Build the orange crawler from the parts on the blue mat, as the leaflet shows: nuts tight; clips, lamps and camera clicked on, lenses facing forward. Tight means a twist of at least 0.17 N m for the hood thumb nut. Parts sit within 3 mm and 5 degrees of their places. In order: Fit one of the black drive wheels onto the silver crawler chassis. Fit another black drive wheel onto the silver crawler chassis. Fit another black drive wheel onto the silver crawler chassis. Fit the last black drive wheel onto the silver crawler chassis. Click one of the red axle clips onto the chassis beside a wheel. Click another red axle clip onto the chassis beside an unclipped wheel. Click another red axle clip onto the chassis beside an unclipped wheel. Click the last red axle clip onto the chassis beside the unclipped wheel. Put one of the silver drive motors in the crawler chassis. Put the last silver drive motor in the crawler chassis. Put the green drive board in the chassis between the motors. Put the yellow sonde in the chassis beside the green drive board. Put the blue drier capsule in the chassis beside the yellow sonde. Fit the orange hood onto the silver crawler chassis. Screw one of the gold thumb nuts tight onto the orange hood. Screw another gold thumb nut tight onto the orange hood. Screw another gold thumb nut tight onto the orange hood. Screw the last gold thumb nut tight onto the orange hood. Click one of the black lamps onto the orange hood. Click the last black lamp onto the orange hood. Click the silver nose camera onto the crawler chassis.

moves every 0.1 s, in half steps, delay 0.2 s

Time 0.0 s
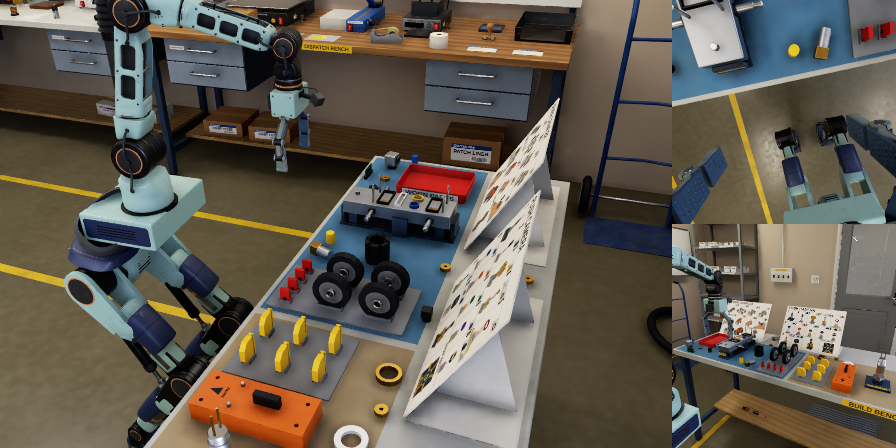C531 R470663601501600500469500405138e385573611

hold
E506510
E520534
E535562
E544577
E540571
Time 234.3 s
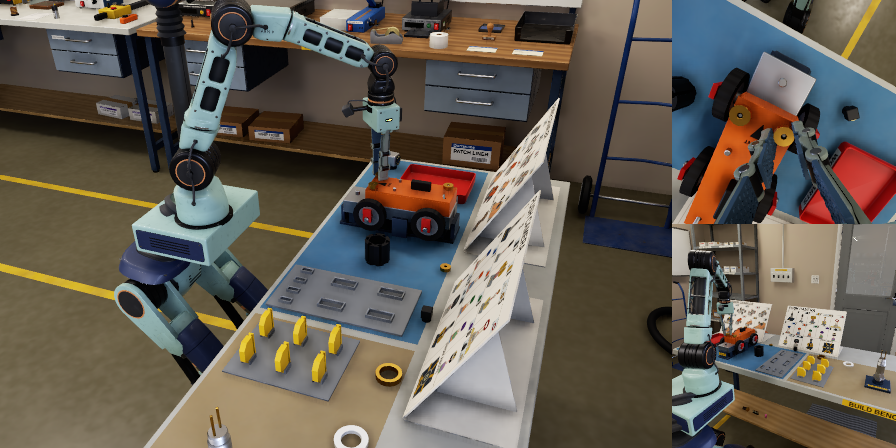C531 R524677611501600500465500594023e442578596

R498506505502500499508
R499506503501500502500
R500502500
R500500500500474500500
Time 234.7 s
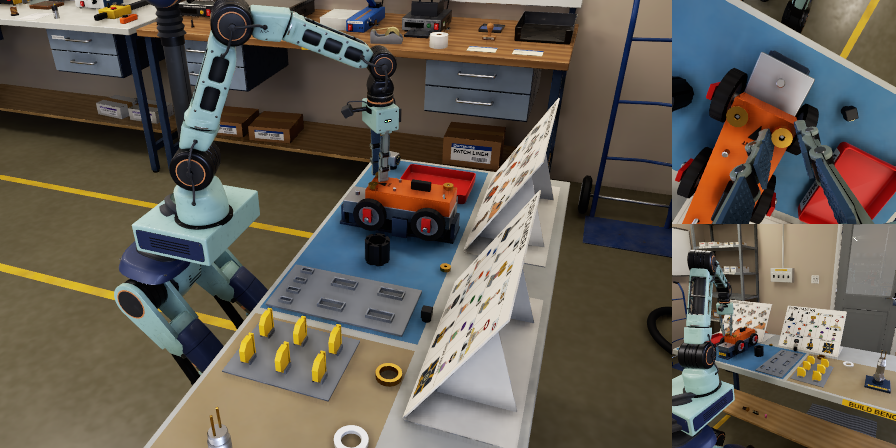C531 R524678612501600501465499594033e441578596

R500498500500430500500
R500498500500398500500
R500500500502386499500
R500500500501386497500
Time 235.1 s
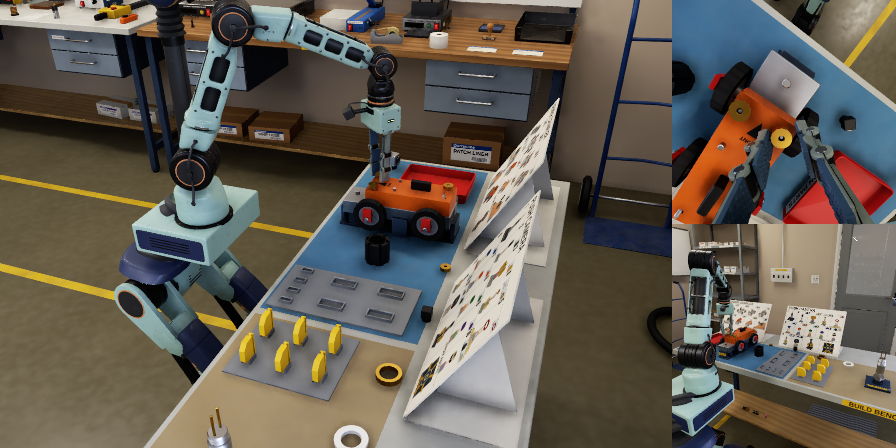C531 R524678612500600501436499576031e442578595

R500500500499386498500
R500500500500384500500
R500500500500386500500
R501500497500386500500
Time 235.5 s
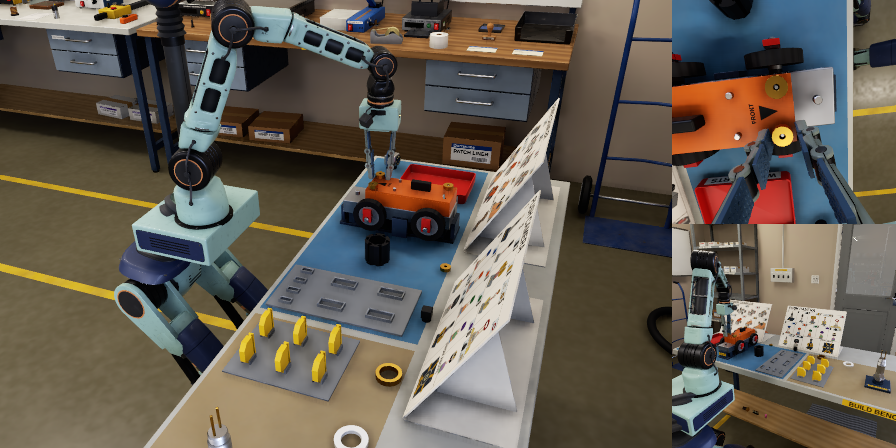C531 R524678612500600501400500500031e443578593

R500500500500386500500
R500502500500386500500
R500502500499386498500e503502480
R500500500502386499500
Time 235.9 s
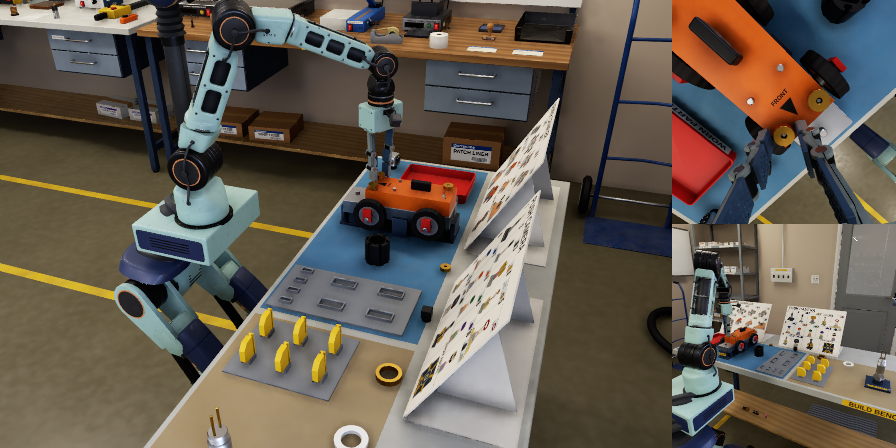C531 R524678612500600501435501424031e443579591

R499500498500386500500
R500500500500386500500
R500500500500386500500
R502500499500386500500
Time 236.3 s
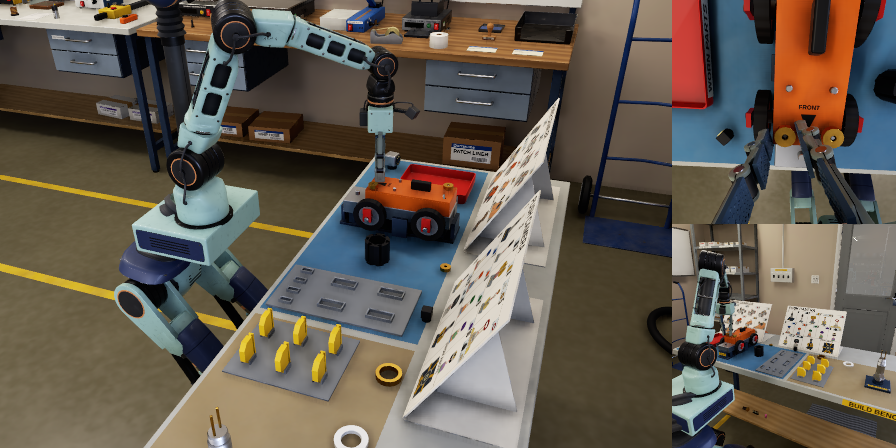C531 R524678612500600501515501401032e444579586

R500500500500388500500
R500500500500388500500e505506474
R500500500500386500500
R500500500500384500500
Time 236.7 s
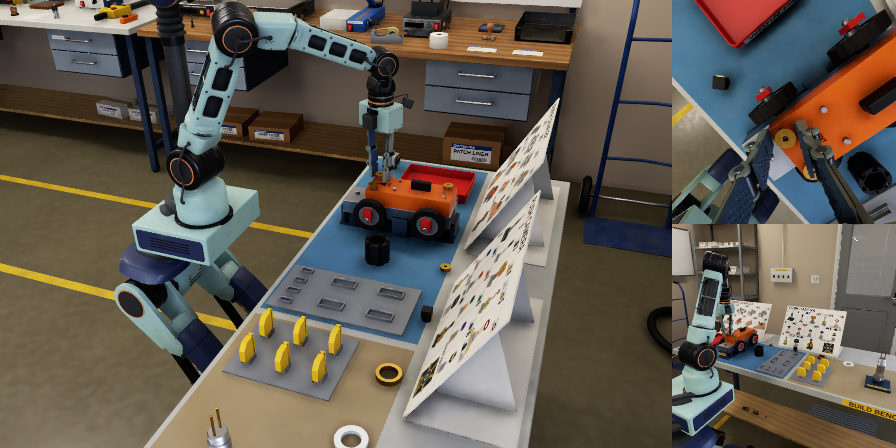C531 R524678612500600501584500446031e445580582

R500500500499384498500
R499500498500384500500e509514464
R500500500500384500500
R502500499500386500500
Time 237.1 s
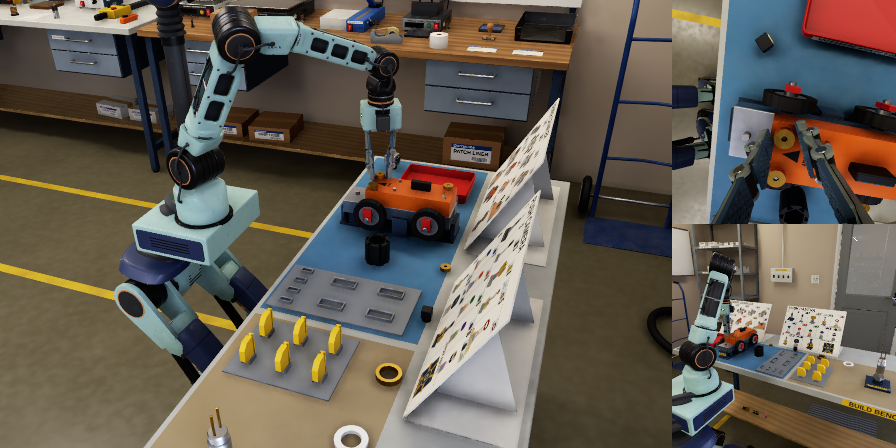C531 R524678612501600500596499530032e447582576

R500500500500386500500
R501500497500386500500
R501500497500386500500
R500500500500386500500e522532452
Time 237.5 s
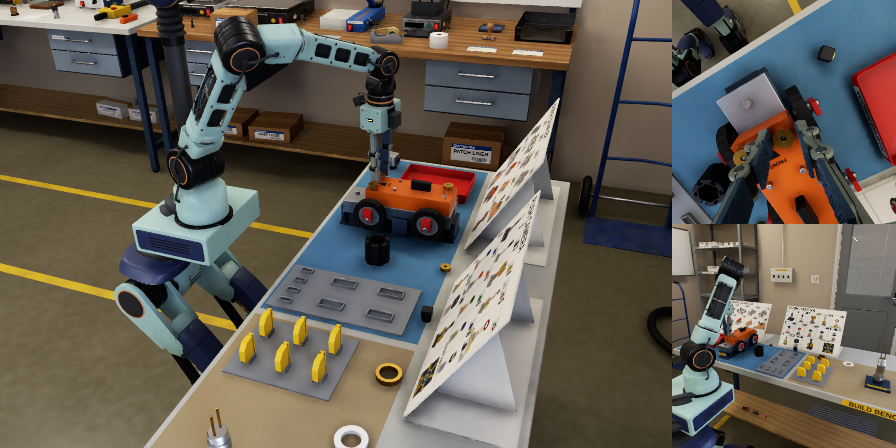C531 R524678612500600501539499592032e450587567

R500502500500386500500
R501502497500412500468e523538454
R500500500500458500500
hold
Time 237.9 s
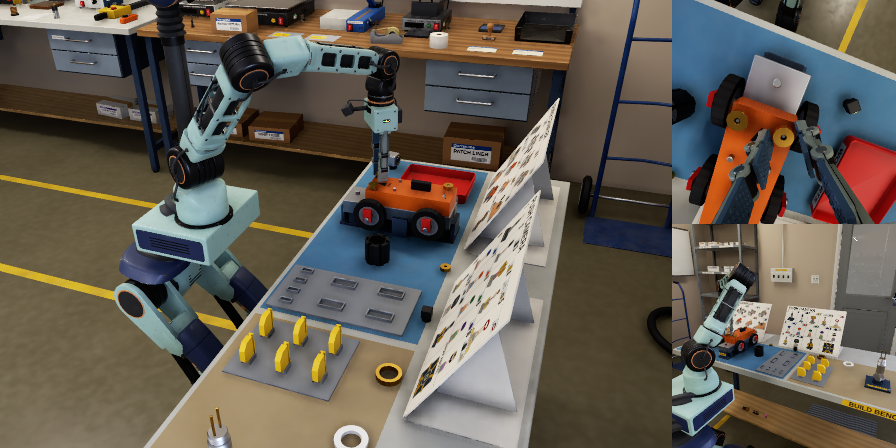C531 R524678612500600501458499591032e454594557

hold
hold
hold
hold
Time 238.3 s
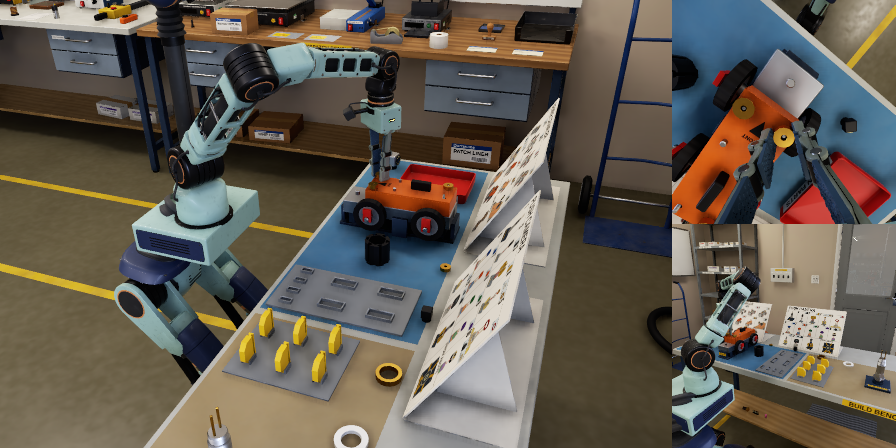C531 R524678612500600501448499586023e455595556

hold
R500500500500548500500
R500500500500596500500
R500500500500614500500
R500500500500612500500
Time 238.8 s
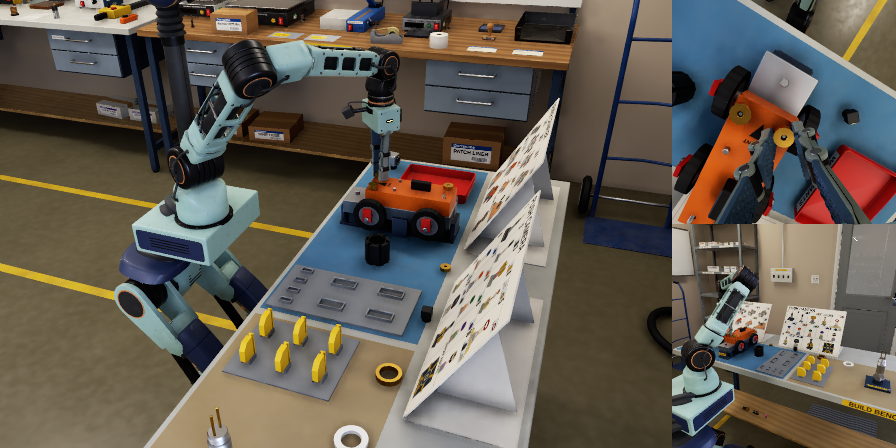C531 R524678612500600501482499598023e453591560

R500500500500612500500
R499502503500614500500
R499502503500616500500e487480538
R499502503501614502500
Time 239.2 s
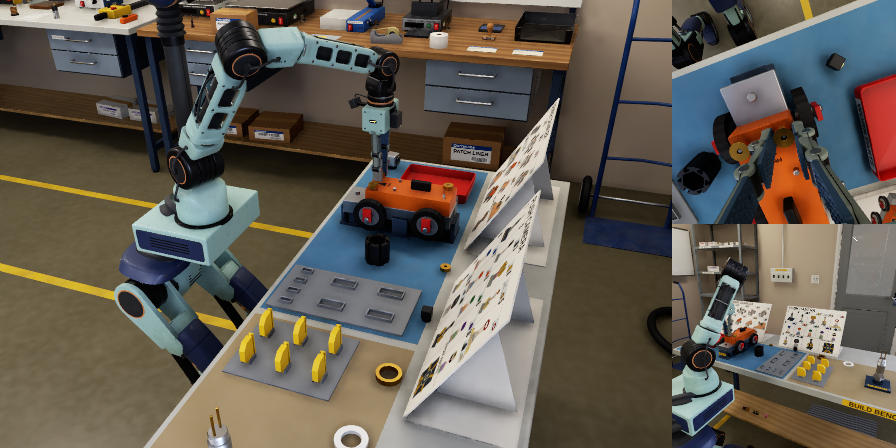C531 R524678612501600501562499578023e448585570

R499502503501616502500
R499502503501614502500
R499502503498614501500
R499502503498614501500
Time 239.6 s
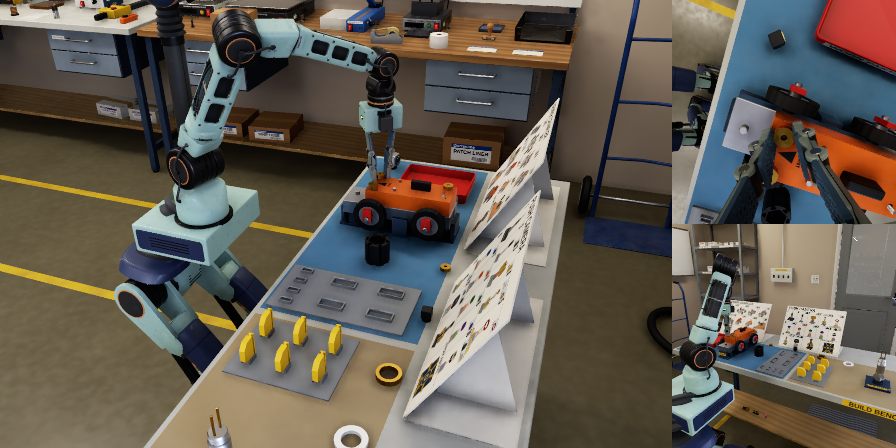C531 R524678612501600501599499514023e447582575

R499502503501614502500
R499502503503614501500
R500502504501614502500
R500502504501614502500
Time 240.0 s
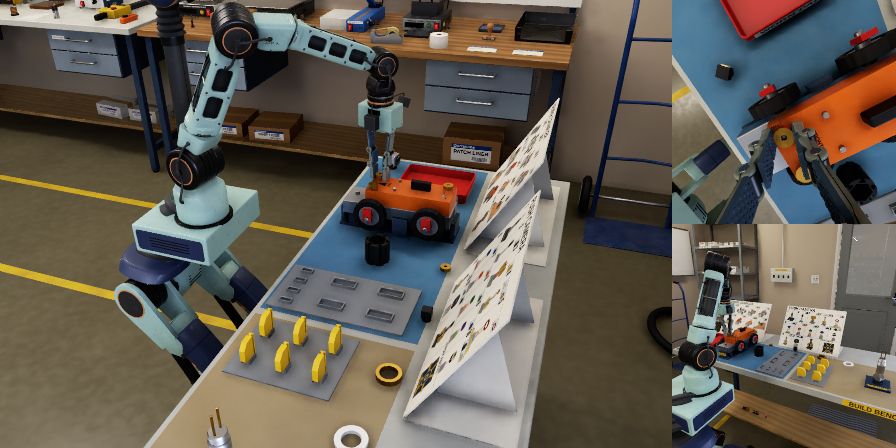C531 R524678612501600501568500426023e444580584

R500502504501616502500
R500502504500616500500
R500502504500614500500e497498510
R500502504500614500500
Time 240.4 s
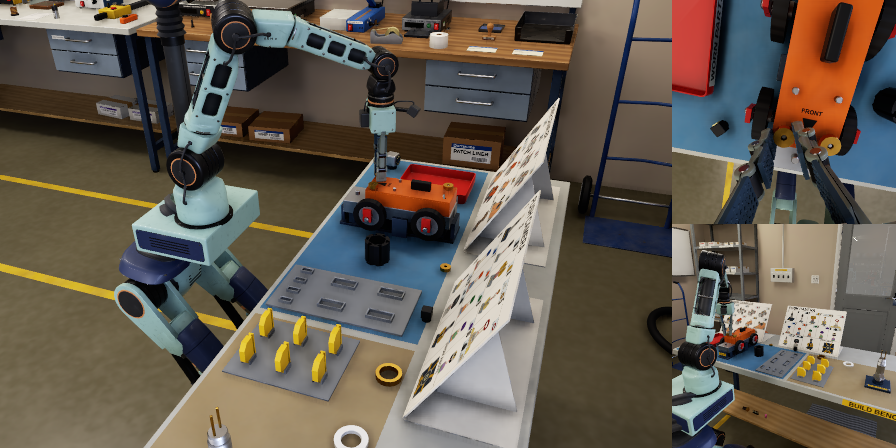C531 R524678612500600500488500401023e443579588

R500502504503614501500
R500502504503612501500
R500502504500612500500
R500502504500614500500
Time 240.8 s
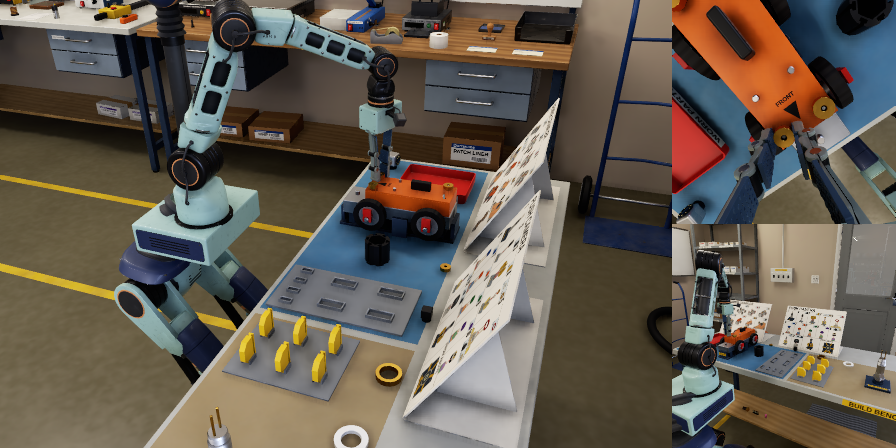C531 R524678612500600501417501444023e443578591

R500502504501612502500
R500502504501614502500
R498502505501616502500
R498502505501614502500
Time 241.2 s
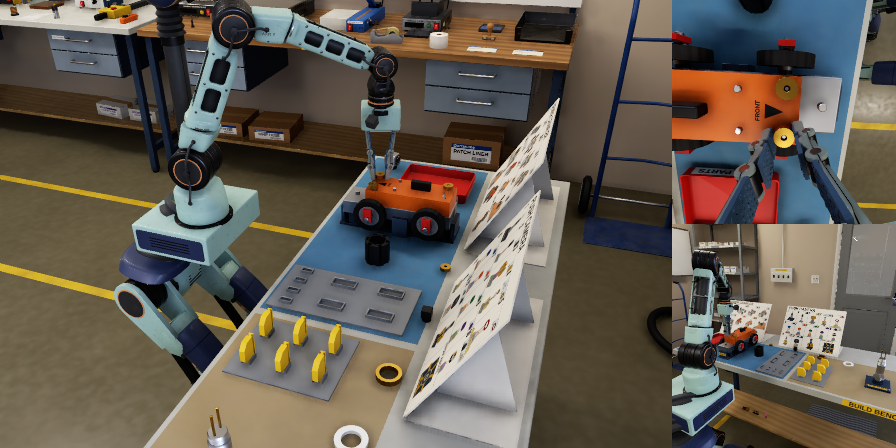C531 R524678612500600501401500516023e443578593

R498502505501614502500
R498502505501606502500
R498502505501568502500
R498502505501522502500
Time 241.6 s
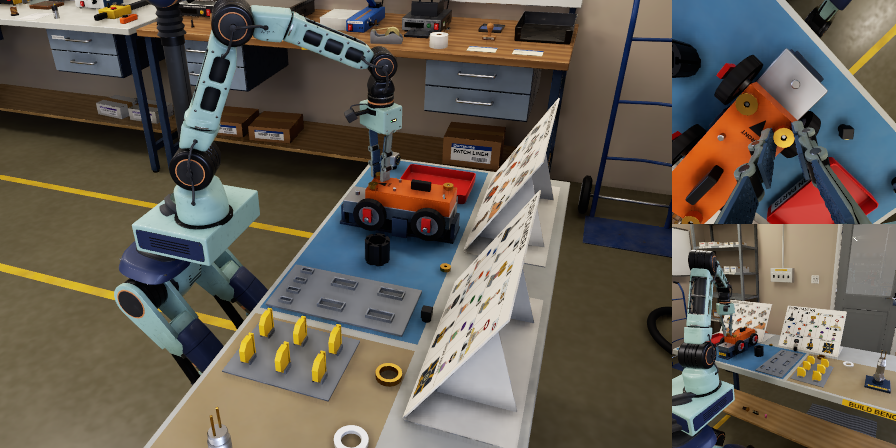C531 R524678611501600501456500590023e442578596

hold
hold
R498502505501498502510
R498502505501498502508
hold
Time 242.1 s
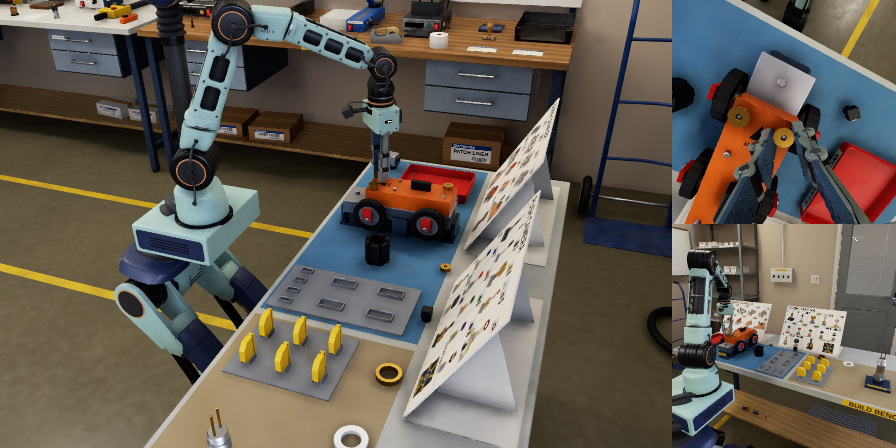C531 R524678611501600501466500594023e442578597

hold
R499502498500492500500
R500500500500452500500
R500500500500408500500
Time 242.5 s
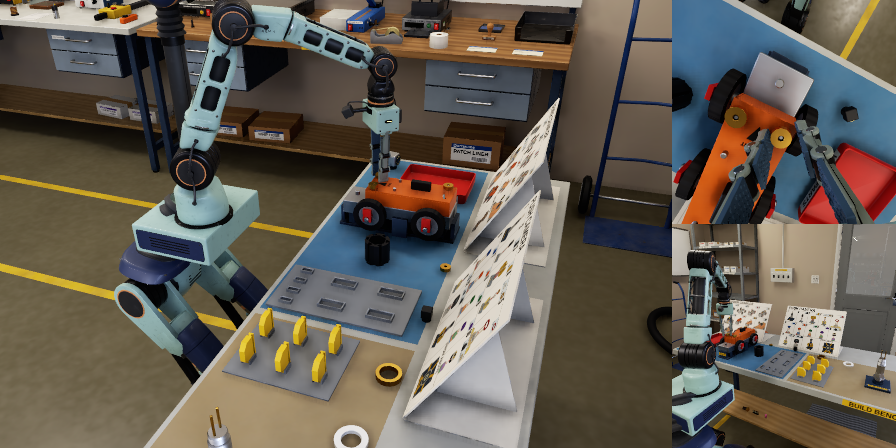C531 R524678612500600501465499594031e442578597

R500500500500388500500
R499500498502386499500e501502482
R500500500502386499500
R502500499499386498500
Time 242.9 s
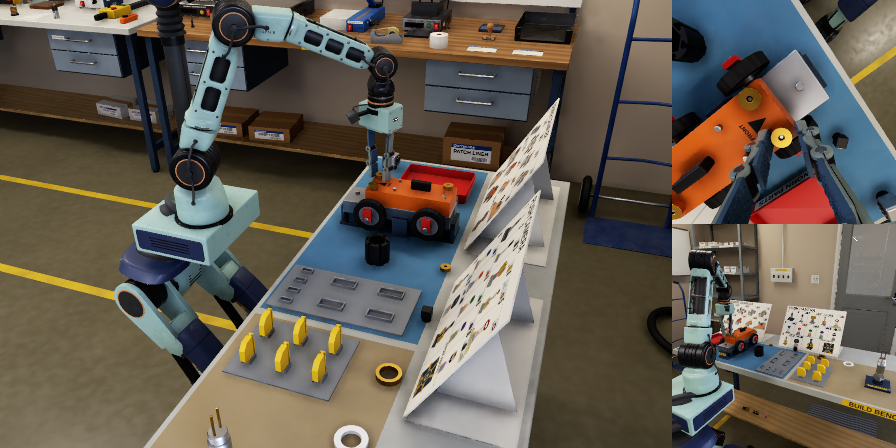C531 R524678612500600501421500561031e442578595

R501500502499384498500
R499500498500386500500
R499500498500384500500
R500500500500386500500
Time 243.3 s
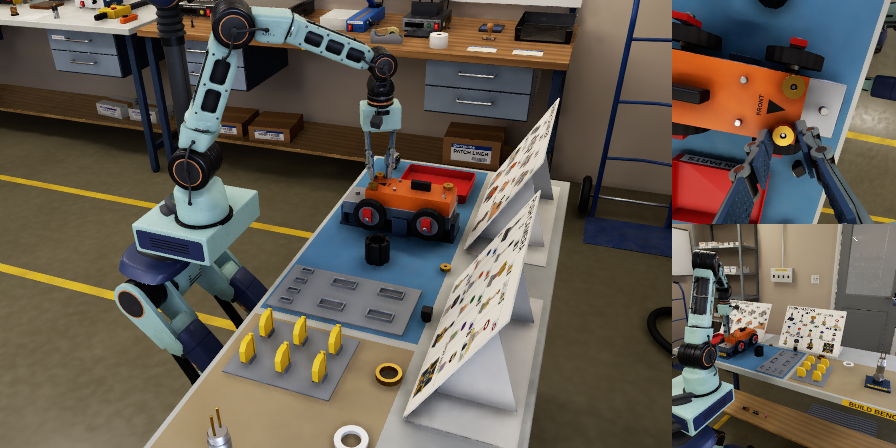C531 R524678612501600501405501469031e443578592

R500502500500386500500e504504479
R502502499500386500500
R502500499500386500500
R501500502502388499500
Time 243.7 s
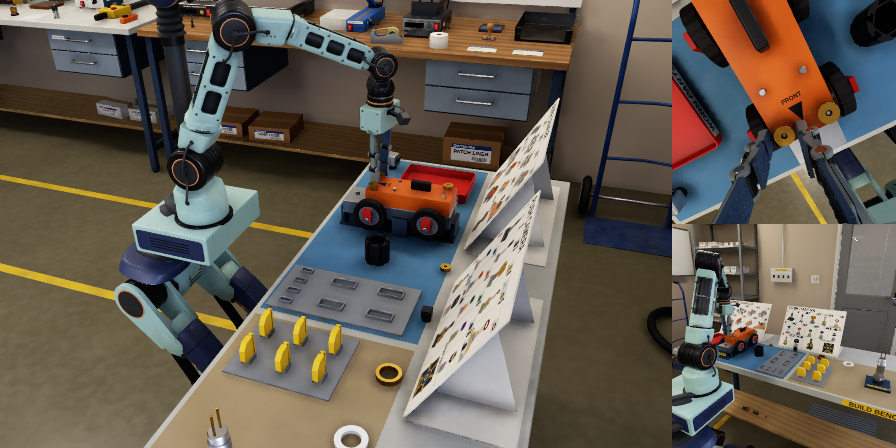C531 R524679612500600501462501408031e444579588

R500500500500386500500
R499500498499386498500
R500500500500384500500
R500500500500386500500e508506471
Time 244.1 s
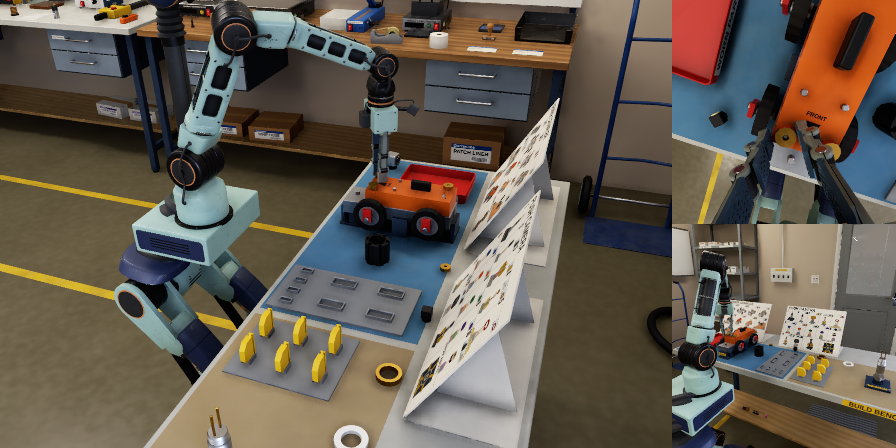C531 R524679612500600501544501410031e444580585

R502500499500386500500
R499500498500384500500
R500500500500386500500
R500502500500388500500
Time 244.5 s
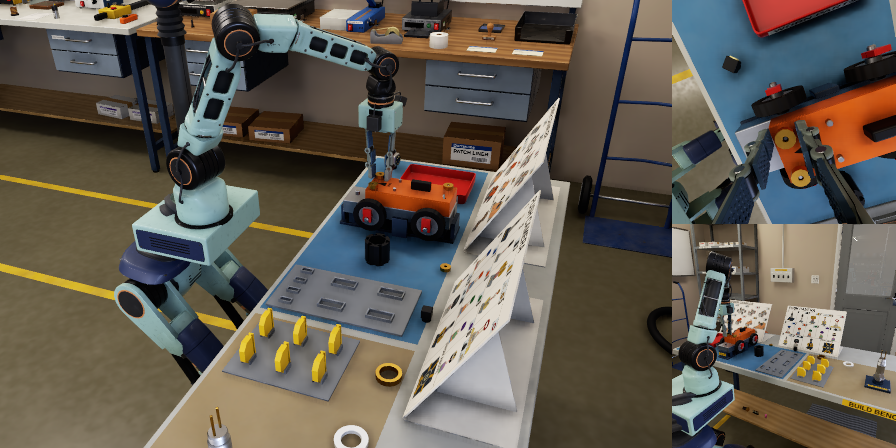C531 R524679612500600501594500465031e446581580

R502500499499388498500e511516463
R500500500499388498500
R499500498500384500500
R500500500500386500500
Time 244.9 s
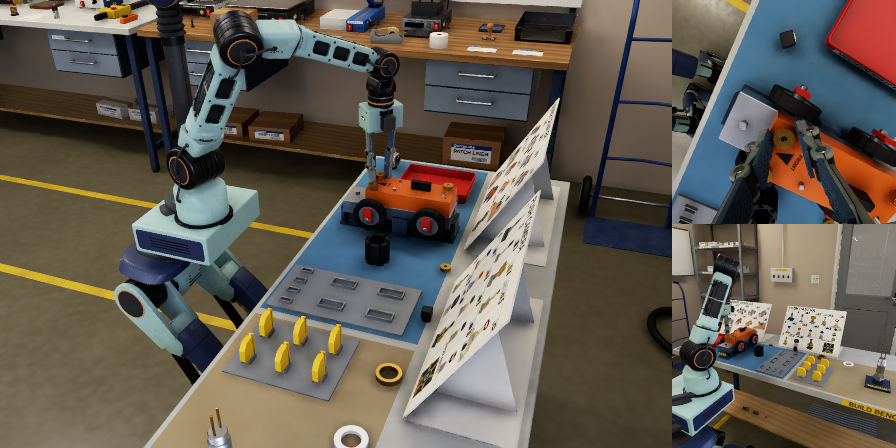C531 R524679612500600501588499548031e448583574

R502500499500386500500
R500500500500388500500
R500500500500386500500
R499500498500394500469e527542450
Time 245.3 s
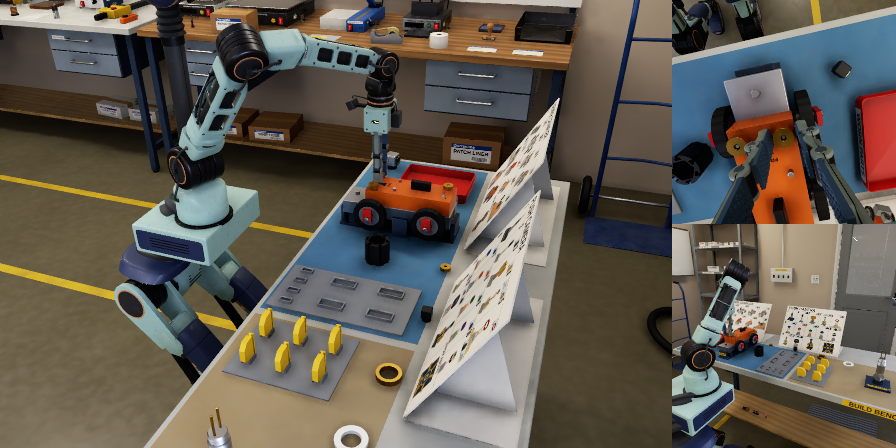C531 R524679612501600501521499598031e451588565

R501500497500434500500
R502502499500476500500
hold
hold
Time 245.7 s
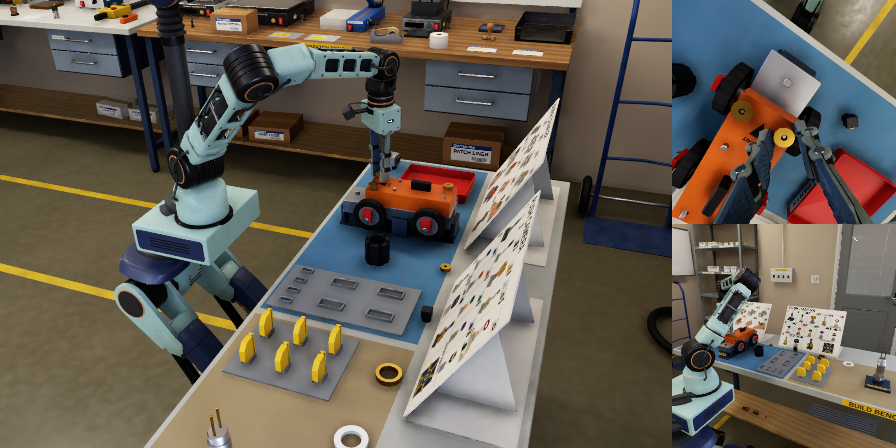C531 R524679612500600501451499587024e455596556

hold
hold
hold
R500500500500548500500
R500502500500596500500
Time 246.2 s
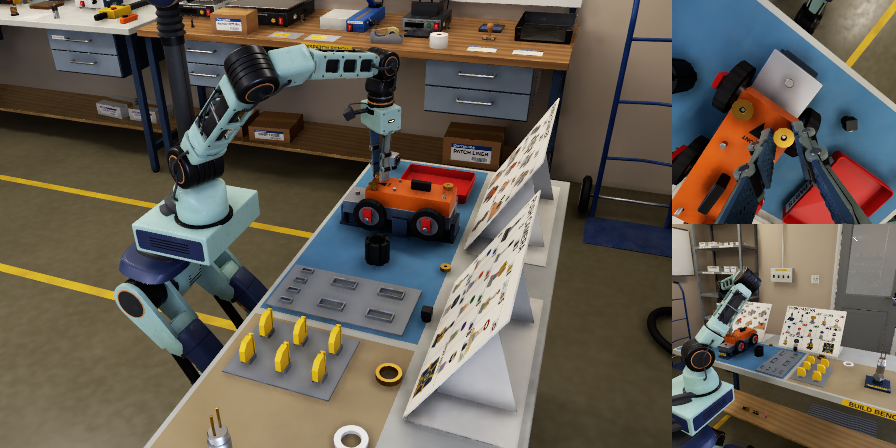C531 R524679612500600501450499587023e455595556

R500502500500614500500e480468540
R500502500500612500500
R500502500500614500500
R501502502500616500500
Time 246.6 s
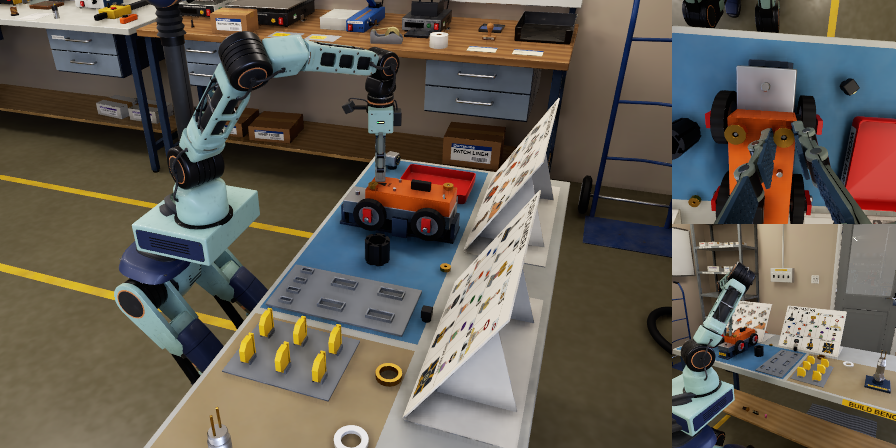C531 R524679612501600501525499597023e451589564

R501502502501614502500
R499502503501614502500
R499502503500612500500
R499502503498614501500
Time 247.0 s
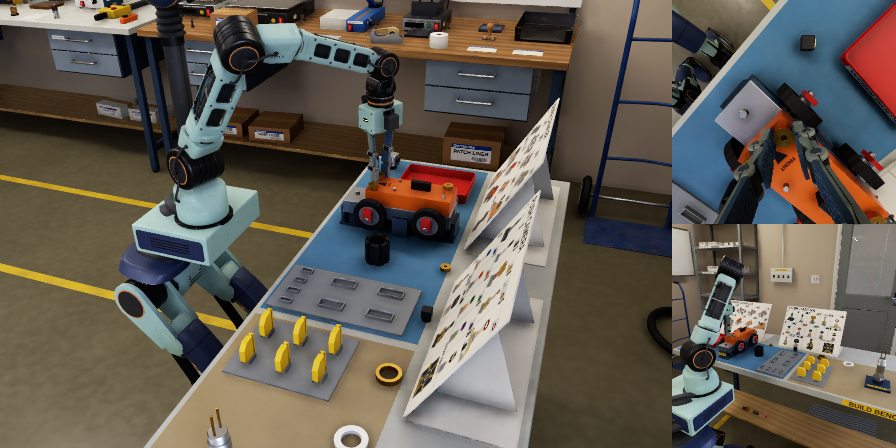C531 R524678612500600501590499544023e447584573

R499502503501614502500
R499502503501614502500e496492523
R499502503501614502500
R499502503501614502500
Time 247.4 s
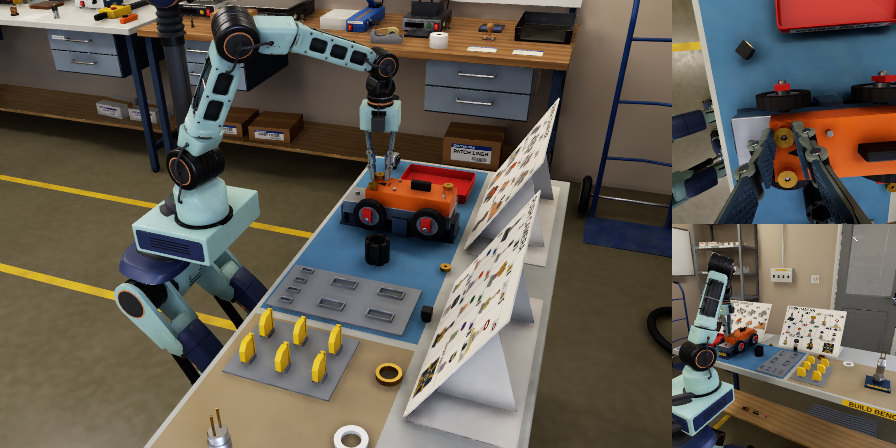C531 R524678612501600501592500460023e445581580

R500502504501616502500
R500502504501616502500
R500502504501614502500
R500502504501614502500
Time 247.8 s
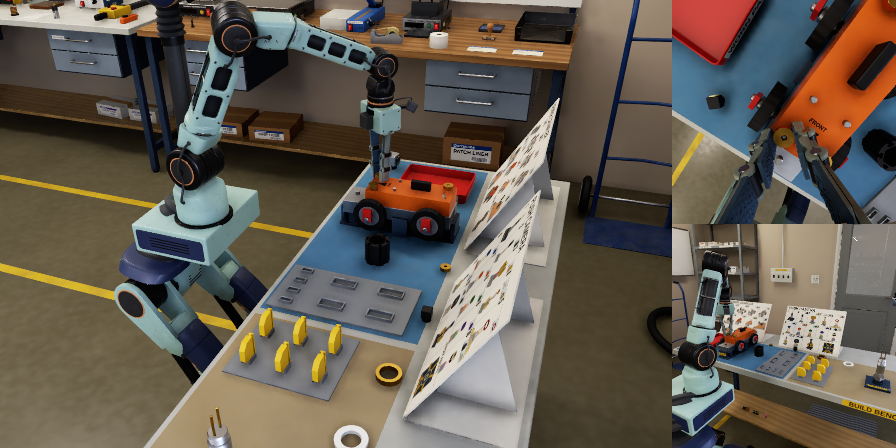C531 R524679612501600501530500405023e444579586

R500502504501612502500
R500502504500614500500
R500502504500616500500
R500502504500614500500
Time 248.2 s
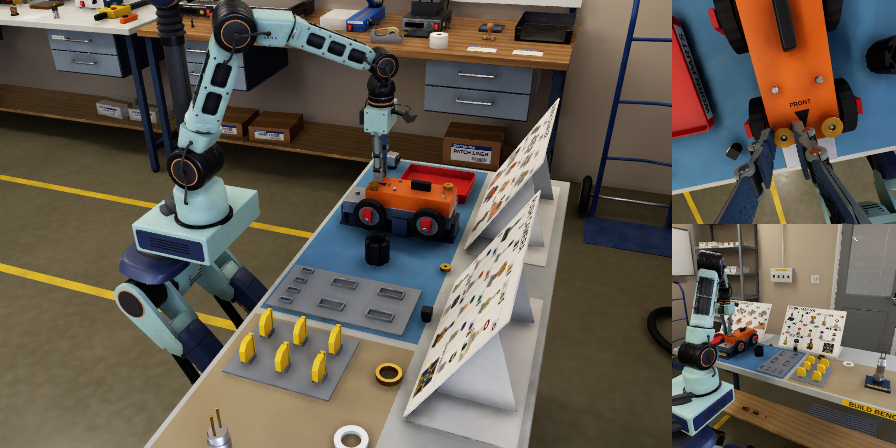C531 R524679612500600500447501415023e443579590

R500502504501616502500
R500502504503614501500e498500505
R498502505500612500500
R498502505500612500500
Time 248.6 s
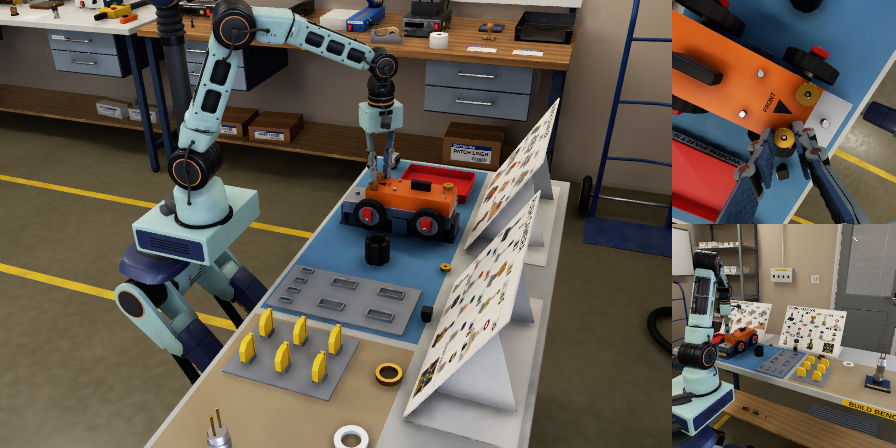C531 R524679612500600501401501486023e443578592

R498504505501614502500
R498504505501614502500
R498504505501612502500
R498504505501608502500
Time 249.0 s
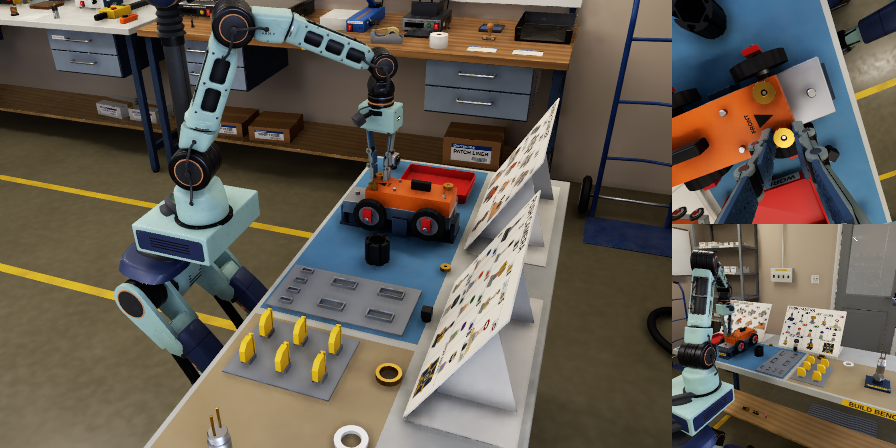C531 R524679612501600500417500556023e442578594

R498504505501566502500
R498504505501524502500
hold
hold
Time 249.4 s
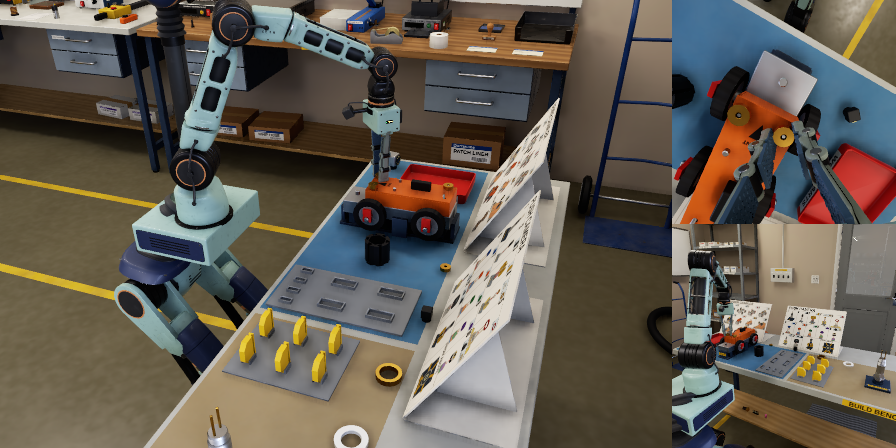C531 R524679612501600500465500594023e442578596

R495502504503500501510
R495502504503498501508
R497504503
hold
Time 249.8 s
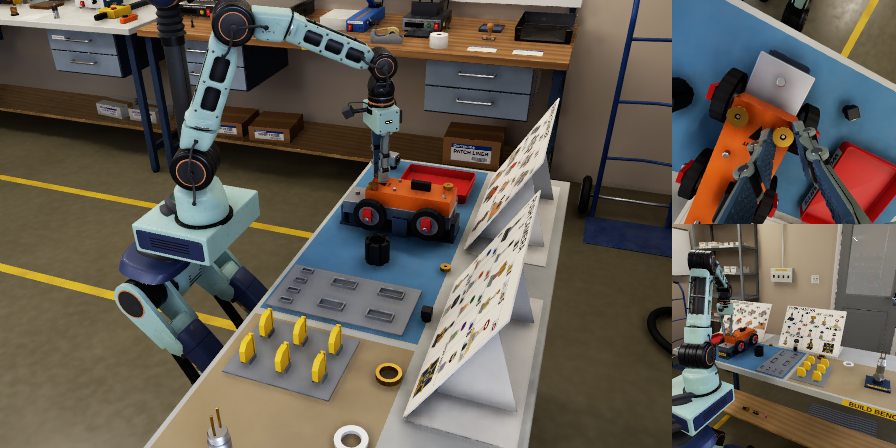C531 R524678612501600501466499594031e442578596

R500504500500492500500
R500504500500456500500
R500504500500416500500
R502504499500398500500
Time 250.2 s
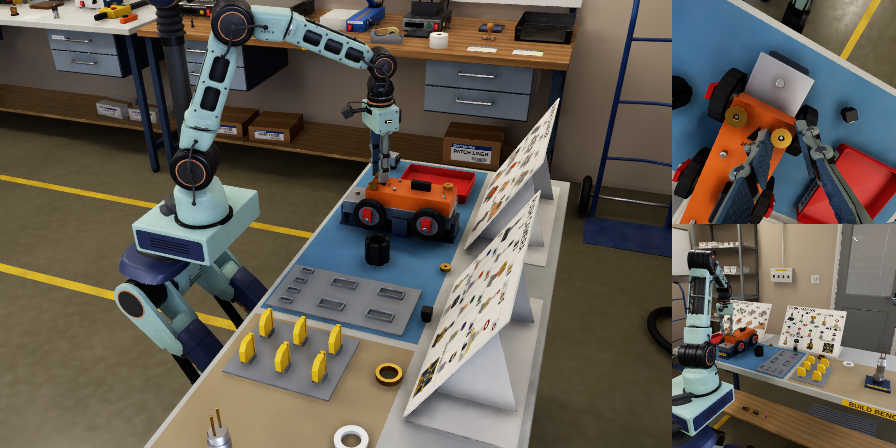C531 R524678612501600501454500589031e442578596

R503504501500394500500
R501504502500396500500
R501504502500394500500e503502481
R501504502500394500500
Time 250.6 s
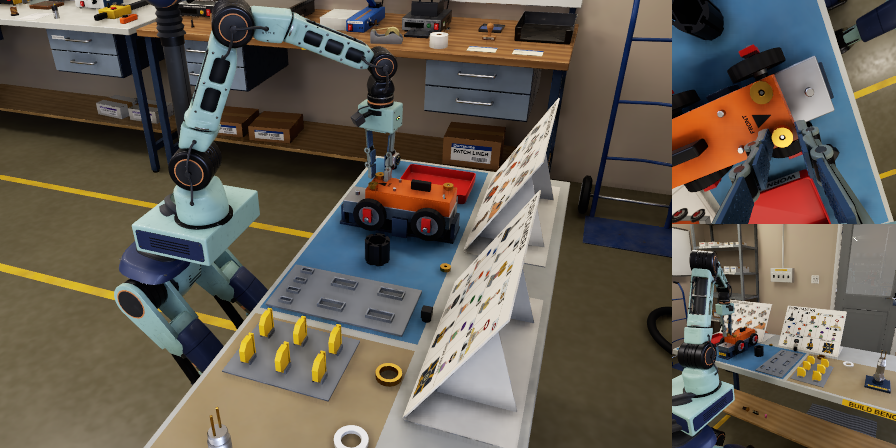C531 R524679612501600501405500532031e442578594

R500504500500402500500
R499504498500438500468
hold
hold
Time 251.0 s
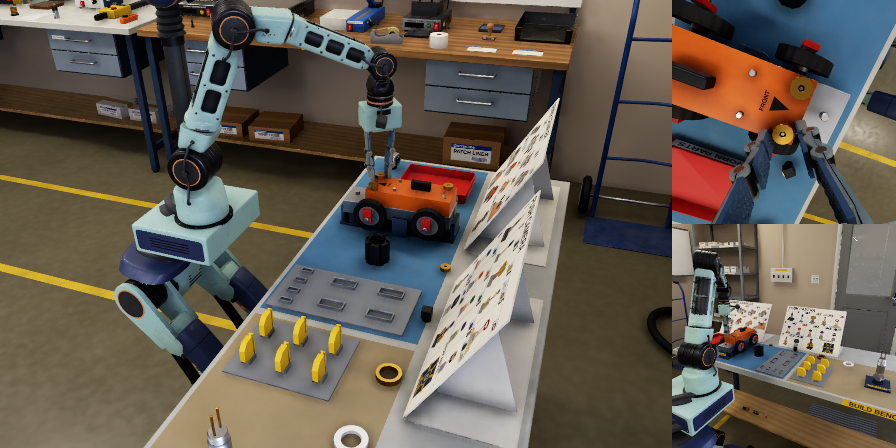C531 R523679613501600500406501467030e443578592

hold
hold
hold
hold
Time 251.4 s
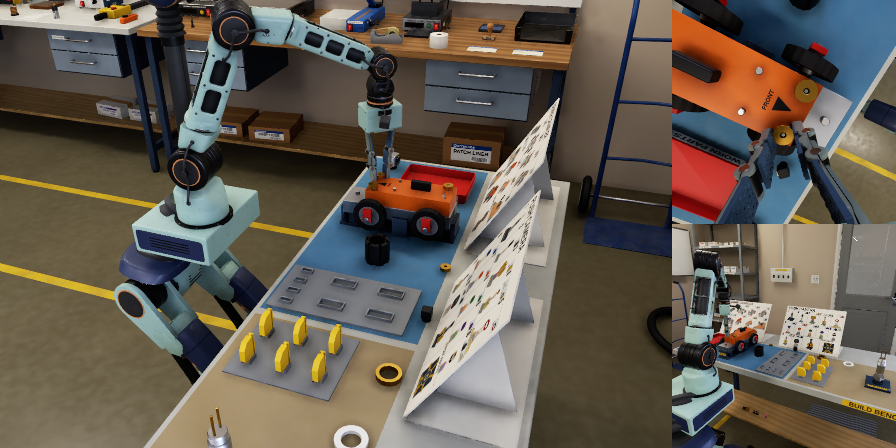C531 R524679612501600501406501466023e443578591

hold
R501502497501538502500
R501502497501570502500
R499502498500556500500
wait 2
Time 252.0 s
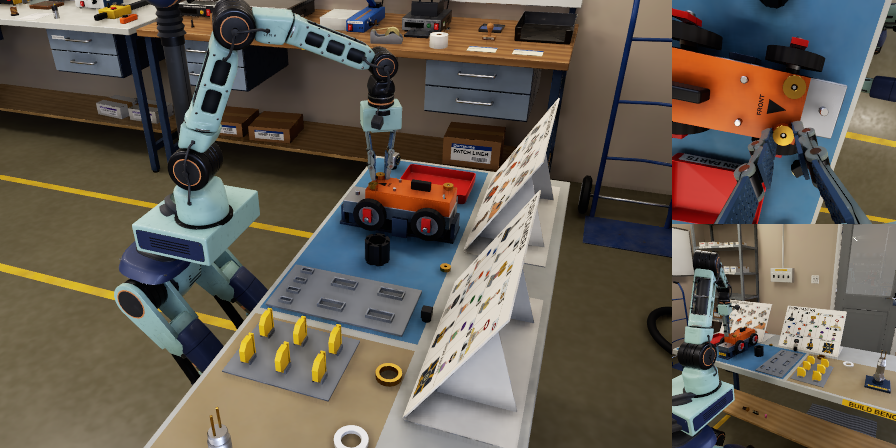C531 R524679612500600501400500497023e443578592

hold
R499502498500504500510
R499502498500504500508
R499502498500502500500
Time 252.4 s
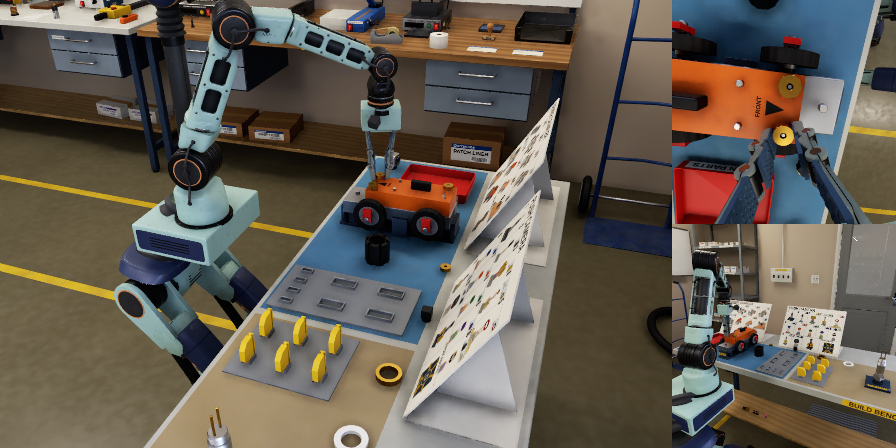C531 R524679612501600501400501499026e443578593

R500504500
hold
hold
R501476497501498502500
R505450491501488502500
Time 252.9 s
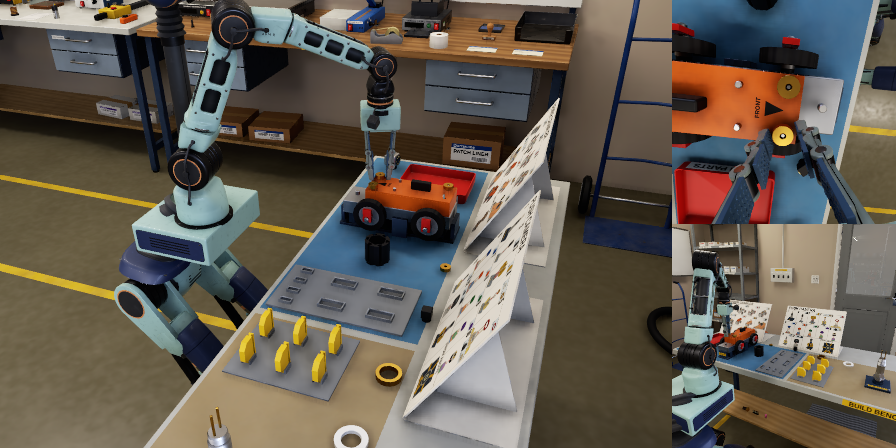C531 R524679612501600501400501500031e443578593

R517454467500456500500
R529478443500424500504
R539486431500408500500
R539484431500404500505
